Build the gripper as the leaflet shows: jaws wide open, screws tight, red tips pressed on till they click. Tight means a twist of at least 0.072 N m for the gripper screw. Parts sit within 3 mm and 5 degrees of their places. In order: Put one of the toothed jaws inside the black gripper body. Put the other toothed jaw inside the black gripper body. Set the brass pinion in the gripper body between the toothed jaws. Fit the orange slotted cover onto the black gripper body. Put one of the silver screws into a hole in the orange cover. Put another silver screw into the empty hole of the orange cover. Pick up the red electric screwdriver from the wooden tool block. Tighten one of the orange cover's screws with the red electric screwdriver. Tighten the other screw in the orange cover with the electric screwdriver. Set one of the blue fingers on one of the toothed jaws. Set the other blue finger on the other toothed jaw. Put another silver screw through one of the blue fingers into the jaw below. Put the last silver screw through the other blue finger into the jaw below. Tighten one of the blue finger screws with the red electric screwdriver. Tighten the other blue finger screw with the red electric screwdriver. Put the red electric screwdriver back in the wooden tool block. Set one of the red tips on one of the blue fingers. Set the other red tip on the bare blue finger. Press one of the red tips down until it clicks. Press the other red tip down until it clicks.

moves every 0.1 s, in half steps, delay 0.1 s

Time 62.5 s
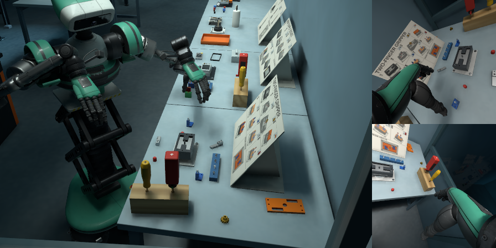C534 R422658500500600500564500423096t515488623i521606624m504606625r487607622l472604602e331646502 L508676567500600501436499576096t515512623i521394624m504394625r487393622l472396602e497679653

hold
R500492502 L500492500
R498476502e501486504 L498476502e496480499
R498458502e499468508 L498458502e492460503
R498444502498500498500e499452510 L498444502498500498500e489446504
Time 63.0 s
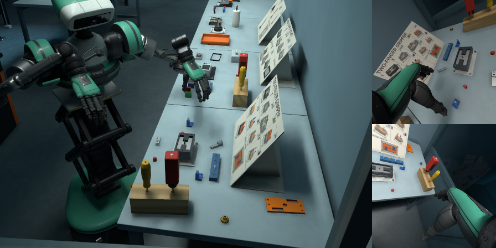C534 R422655500500600500564500423096t515488623i521606624m504606625r487607622l472604602e331645502 L508673567500600501436499577096t515512623i521394624m504394625r487393622l472396602e497678652

R497444504e501452508 L498444502e492450499
R500450502500500500500e503454508 L500448500500500500500e492454497
R502458498e501456508 L502458498e492456501
R505472497e497460508 L502472498e489462506
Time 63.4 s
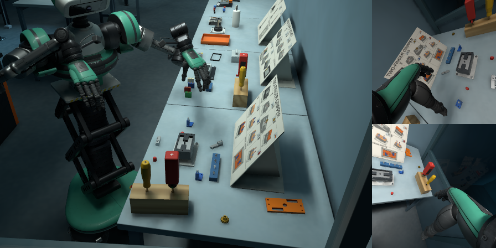C534 R421644501501600499564499423096t515488623i521606624m504606625r487607622l472604602e331635504 L507662567500600500436500577096t515512623i521394624m504394625r487393622l472396602e495667652

Re495478505 Le489480504
R500498500 L500500500
L500504500
hold
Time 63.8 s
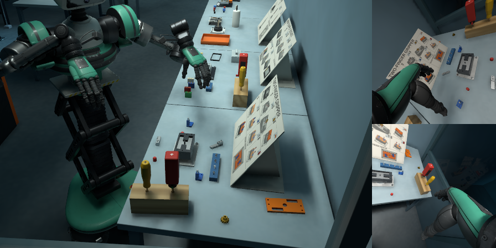C534 R422642500501600500564499423096t515488623i521606624m504606625r487607622l472604602e330630505 L508660567500600501436500577096t515512623i521394624m504394625r487393622l472396602e493662653

hold
hold
B501498504
B503494511
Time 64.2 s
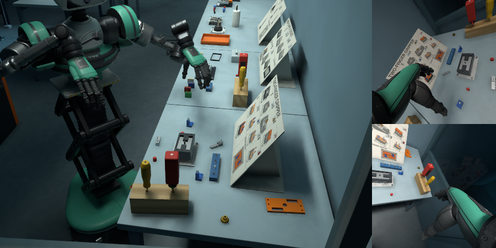C534 R422642500501600500564499423096t515488623i521606624m504606625r487607622l472604602e330630505 L508660567500600501436500577096t515512623i521394624m504394625r487393622l472396602e493662653

B505488520
B507483529
B510479539
B512475547
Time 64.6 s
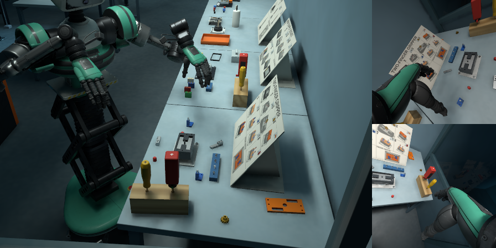C534 R427641498501600499568499427096t515488623i521606624m504606625r487607622l472604602e334630498 L508660570500600501431500572096t515512623i521394624m504394625r487393622l472396602e489662654

B514470554
B517466561
B519462568
B520460574
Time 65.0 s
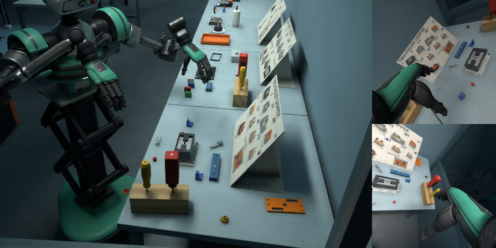C534 R440641494501600499579499439096t515488623i521606624m504606625r487607622l472604602e348630480 L509660578500600500420500560096t515512623i521394624m504394625r487393622l472396602e478662658

B522457579
B523455583
B524454585
B525453587
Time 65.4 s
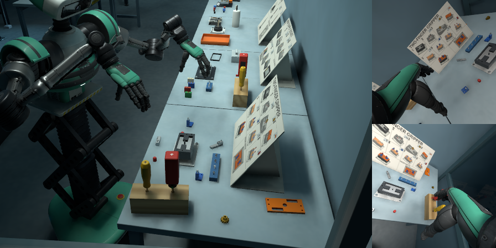C534 R459641492501600500591499458096t515488623i521606624m504606625r487607622l472604602e372630458 L508660589500600501409500541096t515512623i521394624m504394625r487393622l472396602e460662660

B525452588
R502500498500500502500 B524452588
B524453586
B524454584
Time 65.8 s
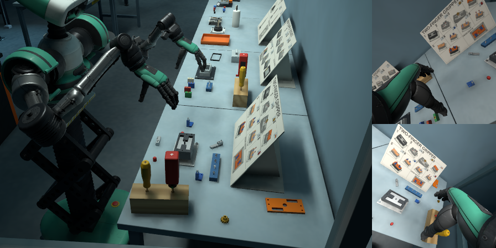C534 R481641494500600500598500482096t515488623i521606624m504606625r487607622l472604602e404630440 L504660600500600501401500517096t515512623i521394624m504394625r487393622l472396602e439662658

L502500502500500502500 B523456581
B522458577
R502500502 B520461572
B518464567
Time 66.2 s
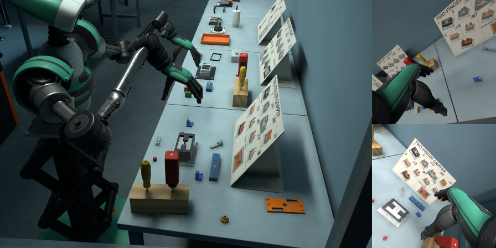C534 R500641501500600500600500505096t515488623i521606624m504606625r487607622l472604602e438630431 L498660610499600500400499494096t515512623i521394624m504394625r487393622l472396602e422662651

B516467560
B514471552
B511476544
B509480536
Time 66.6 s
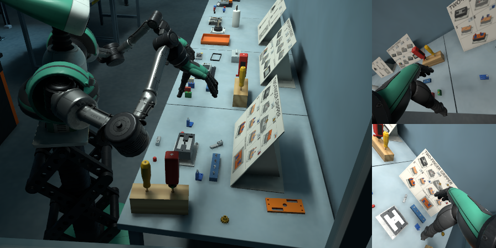C534 R512641508500600500598500521096t515488623i521606624m504606625r487607622l472604602e463630430 L492660615499600500402499478096t515512623i521394624m504394625r487393622l472396602e410662643

B507485527
B505490518
B502495509
hold
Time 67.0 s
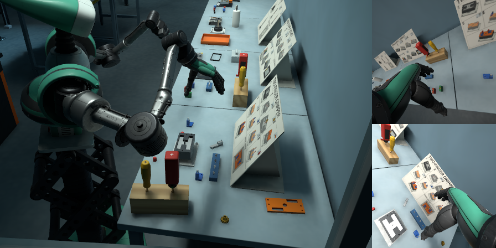C534 R517642512500600500596500528096t515488623i521606624m504606625r487607622l472604602e476630431 L490660618499600500404499471096t515512623i521394624m504394625r487393622l472396602e405662639

hold
hold
hold
hold
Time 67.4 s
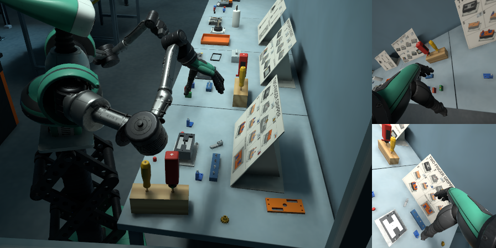C534 R516641513500600500596500528096t515488623i521606624m504606625r487607622l472604602e476630431 L489660618499600500404499471096t515512623i521394624m504394625r487393622l472396602e405662639

hold
Li499500500m500513500r500505501
Li496500500m500539491r500528499l501515506
Li495500500m501557468r501560478l505546502
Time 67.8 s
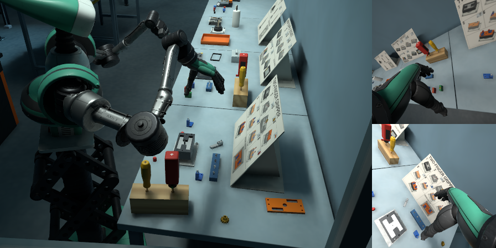C534 R517641513500600500596500528096t515488623i521606624m504606625r487607622l472604602e476630431 L489660618499600500404499471096t515512623i521394624m504401625r487396622l472396602e405662639

Li495500500m502547453r502559452l507564478
Lm502524459r504536447l506548454
Ll503521458
Ll500500479
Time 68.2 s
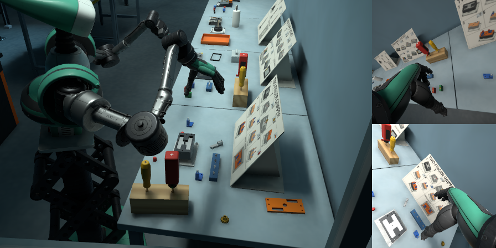C534 R517641513500600500596500528096t515488623i521606624m504606625r487607622l472604602e476630431 L489660618499600500404499471072t515512623i515395624m506456578r490460573l479463574e405662639

Lr500499497l501500495
Ll501500498
Ll501500498
hold
Li500502501l500499498
R501490490 L508506487t500494502i500511502
R504476472 L519516464500498500500t500489501i500517501
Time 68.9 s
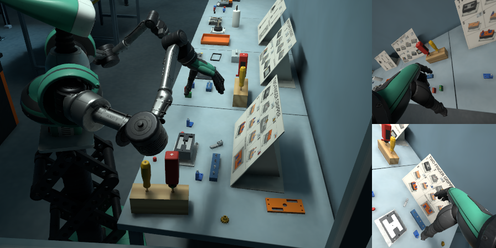C534 R517641513500600500596500528096t515488623i521606624m504606625r487607622l472604602e476630431 L489660618499600500404499471072t515512623i515395624m506457575r490459566l479461561e405662639

R507456451 L535528440500494500500t500489501i500514501
R512444433 L546536422500492500500t500489500i500510500
R513434425 L551542411500494500500t500489500i500511500
R513432423 L552544409500494498500t500488500i500511500
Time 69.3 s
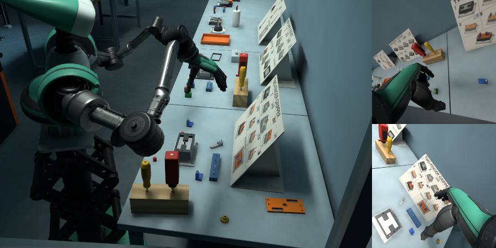C534 R518634504500600500596500528096t515488623i521606624m504606625r487607622l472604602e473628426 L495665608499600500405499468051t515500624i515412626m506457575r490459566l479461560e412665634

R513432425500498500500 L551544411500492498500t500488500i500509500
R513436427 L551544411500492500500t500490500
R509446441 L551542411500492500500t500498500i500505500m500500499
R506462456 L551544411498494498500t500489499i501514498m500500497r500500498l500500498
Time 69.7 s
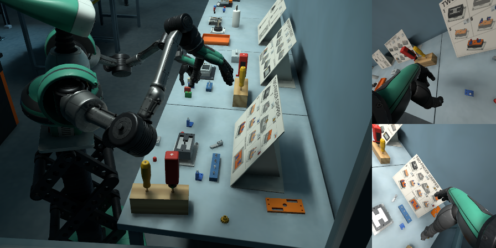C534 R521620489500600500596500529096t515488623i521606624m504606625r487607622l472604602e468624421 L506674589499600500407499463031t515486625i515424626m506457575r490459566l479461560e424669623

R503478476 L551544411498494498500t500498500i500500499m500499500r500501500l501500500
L551544411500494498500t500494499i500503499m500500501r500500499
L551542411500492498500t500502500i500492501r500500501l500500501e546494434
L551542411500492498500i500496501e547478442
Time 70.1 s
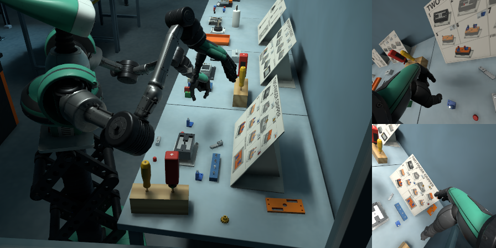C534 R521615483500600500596500529096t515488623i521606624m504606625r487607622l472604602e467623420 L517683571499600500409499459023t515481624i515429625m506456574r490460566l479461559e434670609

L551544411498492500500e544476436
L551544411498494500500e540482423
L552544409498494498500e536482416
L552544409500494498500e538464419
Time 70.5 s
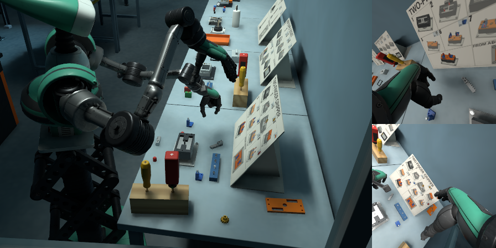C534 R521615483500600500596500529096t515488623i521606624m504606625r487607622l472604602e467623420 L527692553499600500411499454026t515482624i515425626m506457574r490460566l478461560e443666595

R500498500 L541544427500494498500e532458436
L527544455e520468462
L513534482e508486485
L505518497498498500500
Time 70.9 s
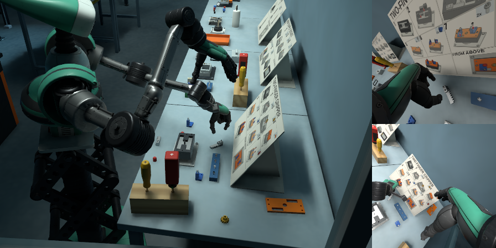C534 R522615482500600500596500529096t515488623i521606624m504606625r487607622l472604602e467623420 L536701538499600501413500451026t515482624i515425626m506457574r490460566l478461560e450659582

hold
L498500502498500500500
hold
hold
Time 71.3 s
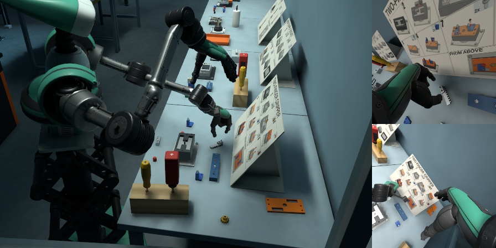C534 R521615483500600500596500529096t515488623i521606624m504606625r487607622l472604602e467623420 L537703538500600500413500450026t515482624i515425626m506457574r490460566l478461560e450659581

hold
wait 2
L500512502e501496504
L499526506e503494510
L501538506e503494510
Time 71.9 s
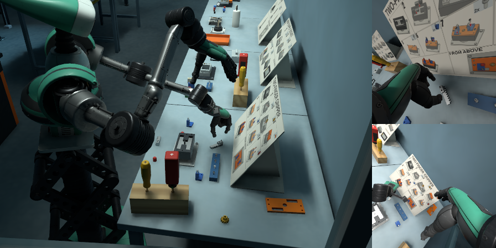C534 R521615483500600500596500529096t515488623i521606624m504606625r487607622l472604602e467623420 L536704538500600500413500450026t515482624i515425626m506457574r490460566l478461560e450659582

L499540504e503494508
L500536502e502496502
L500528502e500496500
L498520498e500496500
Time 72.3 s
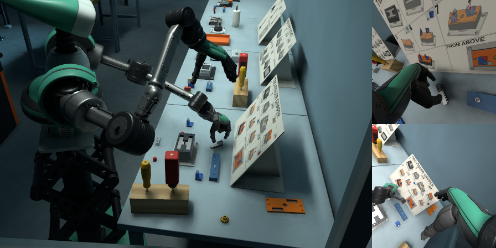C534 R522615483500600500596500529096t515488623i521606624m504606625r487607622l472604602e468623420 L537712539500600500413500450026t515482624i515425626m506457574r490460566l478461560e450658583

L498510498e502494500
L500504500
hold
hold
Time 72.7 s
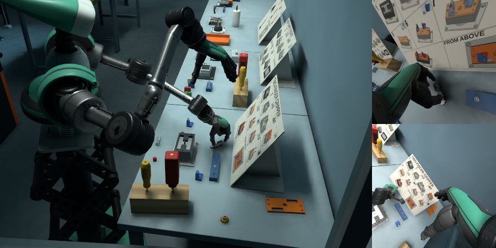C534 R521615483500600500596500529096t515488623i521606624m504606625r487607622l472604602e467623420 L536715539500600500413500450026t515482624i515425626m506457574r490460566l478461560e451657583

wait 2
L500504500
L500506500e502496502
Le502494502
hold
L500506500
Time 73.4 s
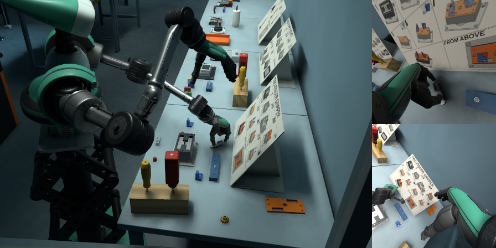C534 R521615483500600500596500529096t515488623i521606624m504606625r487607622l472604602e468623420 L536715539500600500413500450026t515482624i515425626m506457574r490460566l478461560e451656583

hold
Lt500497501i499503500
L498504502502502498500t500495501i499505500
L498502502502504498500t500495500i500506500e503494510
L499502504t500494500i500506500e503492508
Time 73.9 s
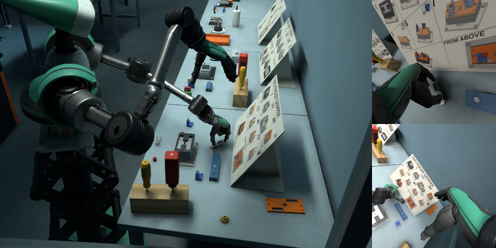C534 R521615483500600500596500529096t515488623i521606624m504606625r487607622l472604602e467623420 L536715538500600500413500451024t515481625i515427626m506457574r490460566l478461560e451656583

Lt500493500i500507500
Li500507500
Lt500494500i500502500
Lt500493499
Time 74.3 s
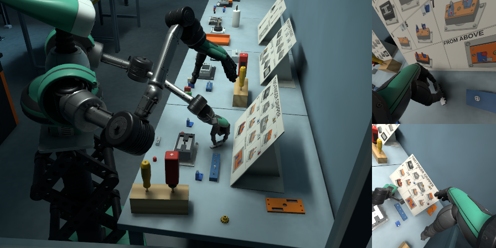C534 R521615483500600500596500529096t515488623i521606624m504606625r487607622l472604602e468623420 L536715539500600500412500452016t515476625i515433626m506457574r490460566l478461560e452655584

Lt500493499
Lt500494499i500501499
Lt500495500
Lt500500499i500504499
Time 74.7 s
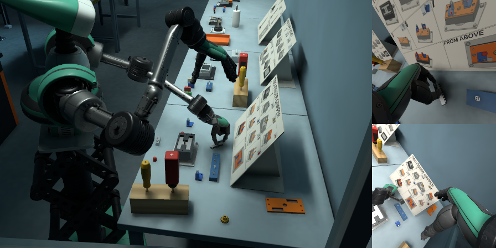C534 R521615483500600500596500529096t515488623i521606624m504606625r487607622l472604602e468623420 L536715539500600500412500452010t515469625i515432626m506457574r490460566l478461560e452655584

Lt500495498i501509498m500500499r500500499l501500499
Lt501490497i502515497m500500497r500500497l501500497
Lt501486496i502517495
Li502515496m500500497r500500497
Lt501486496m500500497r500500497l501500497
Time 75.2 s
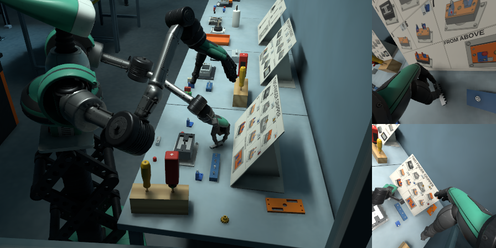C534 R521615483500600500596500529096t515488623i521606624m504606625r487607622l472604602e468623420 L536715539500600500412500452008t515469624i515435625m507457571r490460563l479461557e451655584

Lm500500497l501501498
Lt501487496
Ll501501499
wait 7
L500486500
L498470500
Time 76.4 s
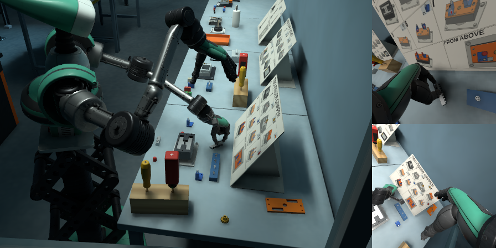C534 R521615483500600500596500529096t515488623i521606624m504606625r487607622l472604602e467623420 L536715539500600501412501452008t515469624i515435626m507456569r490460561l480462554e451655584

L494450497500494500500e507476509
L484440496500486500500e511462508
L475430494500476500500e512460502
L467432493500468500500e511466496
